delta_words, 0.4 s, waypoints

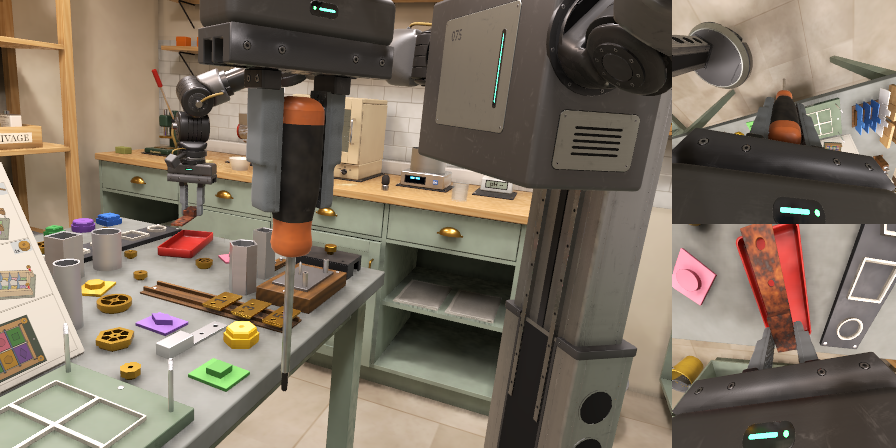R -344 298 1244, 0 100 0, -100 0 7, 28. L -24 59 321, 0 100 0, -82 0 -57, 29. Base. Camera 388, 2 24 97, 100 -7 0

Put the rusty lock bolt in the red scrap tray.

R left 2 down 60 away 10 tipaway 0 close 28 L right 0 tipaway 0 close 29 B500500500
